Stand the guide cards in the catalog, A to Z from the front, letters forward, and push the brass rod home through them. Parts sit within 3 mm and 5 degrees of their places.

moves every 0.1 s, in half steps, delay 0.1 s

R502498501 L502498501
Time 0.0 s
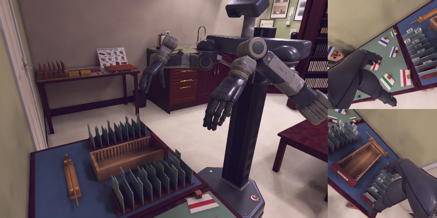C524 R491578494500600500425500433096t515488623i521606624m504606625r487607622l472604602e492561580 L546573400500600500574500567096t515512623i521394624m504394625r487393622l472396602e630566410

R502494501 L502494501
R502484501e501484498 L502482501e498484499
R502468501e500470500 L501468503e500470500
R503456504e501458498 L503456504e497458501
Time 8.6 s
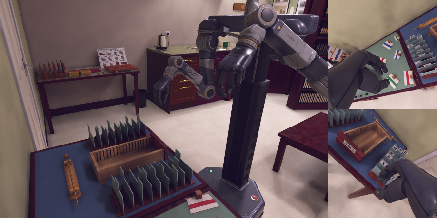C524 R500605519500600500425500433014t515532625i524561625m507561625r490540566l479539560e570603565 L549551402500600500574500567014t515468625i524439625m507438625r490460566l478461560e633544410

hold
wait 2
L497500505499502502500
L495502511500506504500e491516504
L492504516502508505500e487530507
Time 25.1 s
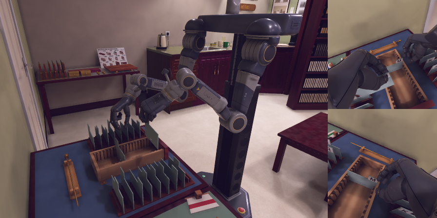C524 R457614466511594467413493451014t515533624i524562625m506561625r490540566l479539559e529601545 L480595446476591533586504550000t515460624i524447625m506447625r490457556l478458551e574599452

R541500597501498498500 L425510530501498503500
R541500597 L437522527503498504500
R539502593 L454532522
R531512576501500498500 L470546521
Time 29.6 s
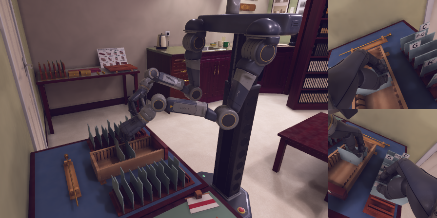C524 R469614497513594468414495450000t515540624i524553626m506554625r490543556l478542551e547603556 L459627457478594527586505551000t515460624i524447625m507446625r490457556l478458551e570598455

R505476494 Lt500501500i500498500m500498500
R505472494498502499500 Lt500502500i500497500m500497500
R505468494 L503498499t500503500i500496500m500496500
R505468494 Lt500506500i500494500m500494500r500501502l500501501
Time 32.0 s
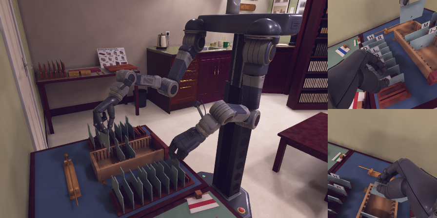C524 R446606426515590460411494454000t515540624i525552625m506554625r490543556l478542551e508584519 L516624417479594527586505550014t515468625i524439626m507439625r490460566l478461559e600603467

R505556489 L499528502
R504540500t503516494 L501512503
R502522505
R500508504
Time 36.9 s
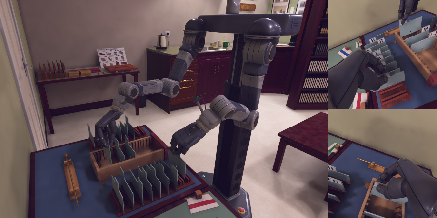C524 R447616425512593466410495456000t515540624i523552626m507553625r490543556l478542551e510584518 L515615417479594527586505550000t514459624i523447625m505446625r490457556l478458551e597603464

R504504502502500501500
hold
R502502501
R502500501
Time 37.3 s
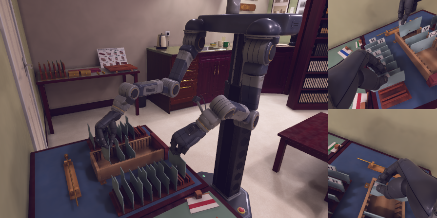C524 R447616425511594467410495456000t515540624i523552626m507553625r490543556l478542551e510584517 L515615417479594527586505550000t514459624i523447625m505446625r490457556l478458551e597603465

R502490501
R504476502
R502466501t503516494i499492497
R501468503
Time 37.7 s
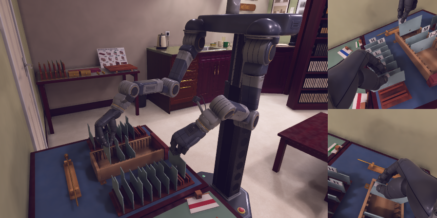C524 R447612425511594467410496456000t515540624i523552626m507553625r490543556l478542551e509583517 L515615417479594527586505550000t514459624i523447625m505446625r490457556l478458551e597603464

R501480503
hold
hold
hold
R499498506497500496500
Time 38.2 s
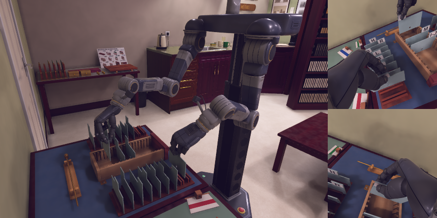C524 R447609425511594467410496456000t516540624i524553626m507554625r490543556l478542551e509582516 L515615417479594527586505550000t514459624i523447625m505446625r490457556l478458551e597603464

R498500508495500493500
R496506509493498492500
R496510509492498494500
R498516508496500496500
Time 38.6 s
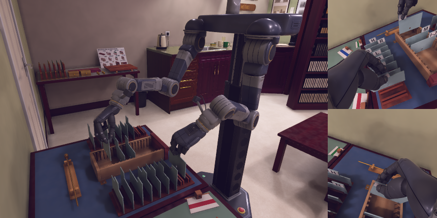C524 R446610426516592463410498456000t516540624i524553626m507554625r490543556l478542551e508583518 L515615417479594527586505550000t514459624i523447625m505446625r490457556l478458551e597603465

R503520504
hold
R502502501
hold
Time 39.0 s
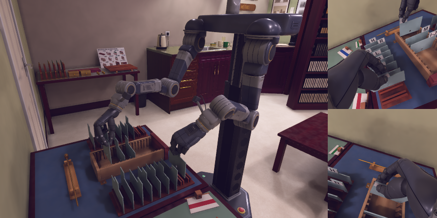C524 R446614426518591462410499456000t516540624i524553626m507554625r490543556l478542551e509584518 L515615417479594527586505550000t514459624i523447625m505446625r490457556l478458551e597603465

R501498503
hold
R500498504502500501500
R497498505504500504500
R500502500508500506500
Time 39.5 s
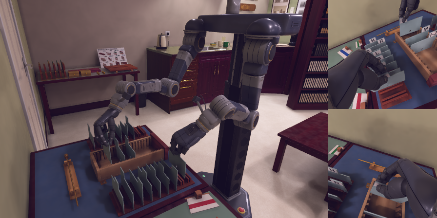C524 R446614427516592464410498456000t516540624i524553626m507554625r490543556l478542551e509584518 L515615417479594527586505550000t514459624i523447625m505446625r490457556l478458551e597603465

R507506495511500505500
R509510491507500504500
R506512492504500502500
R504506497
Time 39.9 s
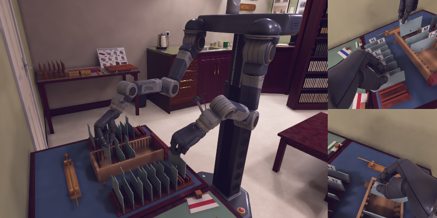C524 R447616425514594469410498456000t516540624i524553626m507554625r490543556l478542551e509582516 L515615417479594527586505550000t514459624i523447625m505446625r490457556l478458551e597603465

hold
Rm498492496
hold
R501500503
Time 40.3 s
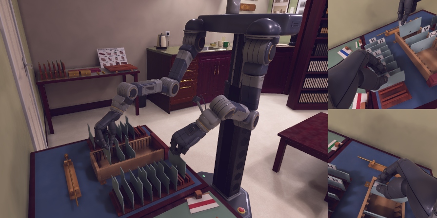C524 R447616425514594469410498456000t516540624i524553626m506553625r490543556l478542551e509582516 L515615417479594527586505550000t514459624i523447625m505446625r490457556l478458551e597603465

R501514503
R501528503
R501536503
R501536503499502502500
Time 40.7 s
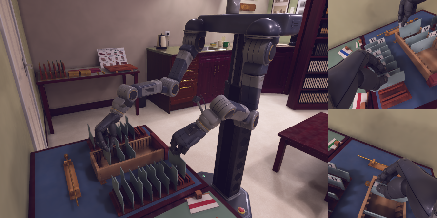C524 R447620425514594469410498456000t515540624i524553626m506553625r490543556l478542551e509583517 L515615417479594527586505550000t514459624i523447625m505446625r490457556l478458551e597603465

R503530504
R504520502
hold
hold
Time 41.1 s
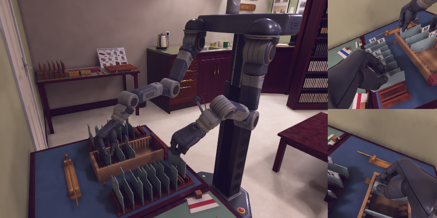C524 R447627425513594469410498456000t515540624i524553626m506553625r490543556l478542551e510584517 L515615417479594527586505550000t514459624i523447625m505446625r490457556l478458551e597603465

R501498503
hold
Rt502512495i498493497m500494497
Rt501504499i499498499m500498499 L501494503
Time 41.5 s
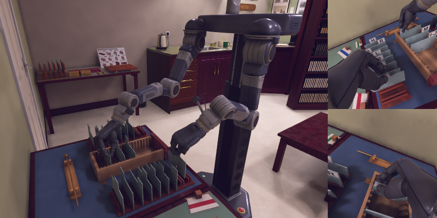C524 R447627425513594469410498456000t515540624i524552626m506553625r490543556l478542551e510584517 L515615417479594527586505550000t514459624i523447625m505446625r490457556l478458551e597603465

Rt500499500i500501500m500501500 L500486504
Rt500498500i500502500m500502500 L498474508
R502496501t500497500i500503500m500503500 L495464511498500499500
Rt500496500i500504500m500504500 L493454514
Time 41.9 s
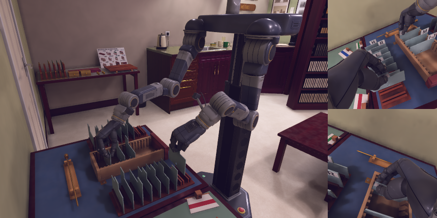C524 R447627425513594469410498456003t515537625i524555626m506556625r490543556l478542551e510584517 L515610418479594527586505550000t514459624i523447625m505446625r490457556l478458551e596603463

R501494503t500495500i500507500m500506500r500498504l500498503 L491448518496500498500
R501482503500498500500m500504500l500499503 L484452523
R501468503r500498507l501498506 L477458529498498499500
R500454509r500500504l501499503 L469466536498498499500
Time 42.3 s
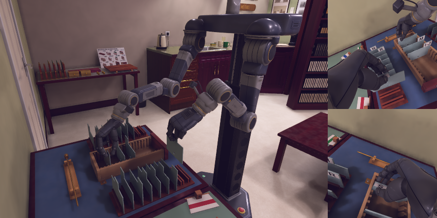C524 R447623425513594469410498456014t515532625i524561625m506561625r490541560l478540554e510583517 L511600423480595525586505551000t514459624i523447625m505446625r490457556l478458551e591603459

R501448521r500500504l501498503 L464476540496500498500
R505460547500498500500l501499503 L460484545
R507476575r500500502 L456492547498500499500
R506490595499498502500r500500502 L454496547498498499500
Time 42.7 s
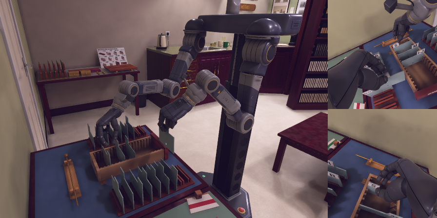C524 R448614435513594469411497455014t515532625i524562626m506561625r490541564l479539558e511588523 L502596432481595523586505551000t514459624i523447625m505446625r490457556l478458551e586602456

R506496604 L455498545498498499500
R507498606500496500500r500499501l500500501 L457498546498500499500
R508498605 L457500546498500499500
R508500605500498500500 L455500545496498500500
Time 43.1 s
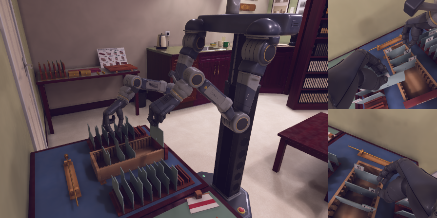C524 R449614458512594469412496453014t515532625i524562626m506561625r490540566l479539560e519596536 L491596441482596521586505551000t514459624i523447625m505446625r490457556l478458551e580601455

R508500605500498500500 L455504545t500485495i498509497
R508500605500496500500 L459510542498500499500
R508500605 L465516539498500499500
R508500605500498500500 L473522531
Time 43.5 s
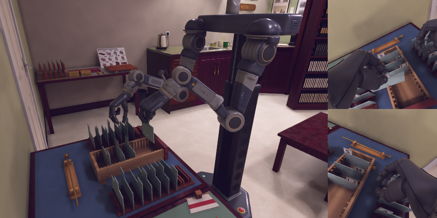C524 R450614481512594468412495452014t515532625i524562626m506561625r490540566l479539560e527601546 L482599451483597519585505552000t514460624i523447626m505446625r490457556l478458551e575599455

R509498603500498500500 L479530523
R507500602500498500500 L487538518500500500500
R507502597500498500500 L493544514
R507510575500498500500 L496542509
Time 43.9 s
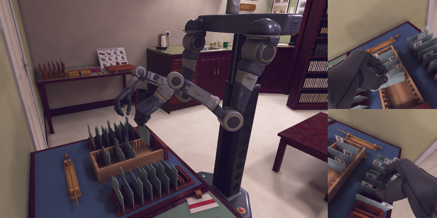C524 R451614504512594468413495451014t515532625i524562626m506561625r490540566l479539560e534603551 L478607455483597519585505552000t514460624i523447626m505446625r490457556l478458551e577600456

R504522551500498500500 L499534506
R502538528 L500526504
R501548512 L500518504
R501546503 L500512504
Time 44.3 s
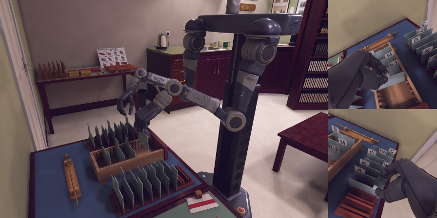C524 R452623511513594468414495450014t515532625i524562626m506561625r490540566l479539560e538603552 L477614456483597519585505552000t514460624i523447626m505446625r490457556l478458551e579601457

R501536498 L500510504
R501518498
hold
hold
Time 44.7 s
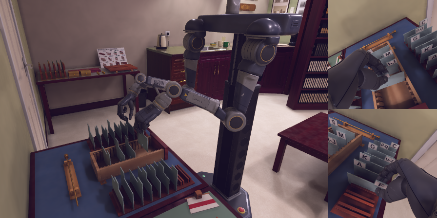C524 R451627511513594468413495450014t515532625i524562626m506561625r490540566l479539560e539603553 L477615457483597519585505552000t514460624i523447626m505446625r490457556l478458551e580601457

hold
hold
R503498499 Lt502484494
L503498499
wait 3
Rt500505500i499494500m500495500 L499500502504496502500
L498500504509494504500
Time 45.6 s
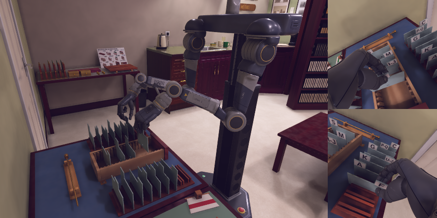C524 R451627511513594468414495450012t515533625i524560626m506560625r490540566l479539560e540603553 L477615457482596520585505553000t514460624i523447626m505446625r490457556l478458551e580601457

Rt500505500i500494500m500495500 L503502499511496505500
R501498498t500505500i500494500m500495500 L506504492511498505500
Rt500505500i500494500m500495500 L507506490509500504500
Rm500496500 L507508490
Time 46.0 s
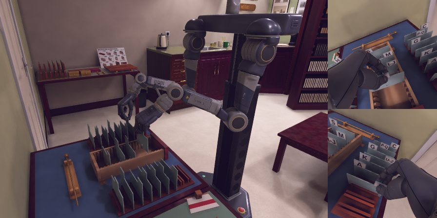C524 R451627511513594468413495450000t515538625i524554626m506554626r490540566l479539560e539603553 L477616456478594527584504555000t514460624i523447626m505446625r490457556l478458551e582602458

Rt500507497i499496498m500498498l500501499 L504504496502500501500
Rt501513495i498495497m500496497r500500497l500500498 L503500499
Rt502518493i498493496m500494496l501500497
Rt502516494r500500497l501500497
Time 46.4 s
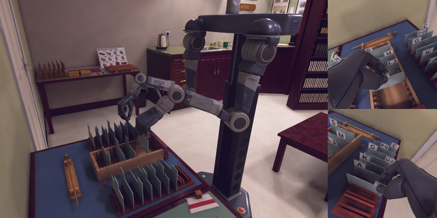C524 R451627511513594468413495450000t515540624i524553625m507553625r490540563l479539557e539603553 L477616455478594528584504555000t514460624i523447626m505446625r490457556l478458551e583602458

Ri498491497m499493496r500500497 L502502501
R502492501r500500497l501500498 L502514501
R500484500r500500497l500500498 L502528501
R500472500 L502536501
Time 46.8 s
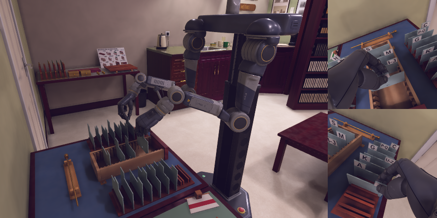C524 R451624511513594468413495450000t515540624i524553626m506553625r490540560l479539554e539603552 L477621456478594528584503555000t514460624i523447626m505446625r490457556l478458551e584602458

R503460499t502516494m500493497r500501497l500500498 L503538499
R503454499 L503530499
R502456501 L503520499
R502472501r499501498l500501499
